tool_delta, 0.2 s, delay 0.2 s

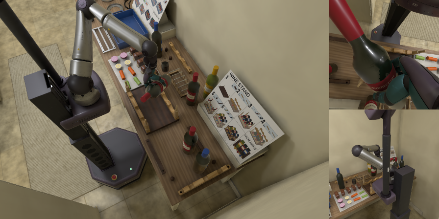R -48 947 667, 60 78 -14, -80 60 -7, 68, tips 17 11 125, 20 96 127, 3 91 125, -13 91 122, -28 92 108. Base. Camera 1255, -2 87 49, 100 2 0

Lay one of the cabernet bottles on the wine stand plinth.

R471517504496485537485t502542488i500482502m501483498r500495500l500500500 B500500500
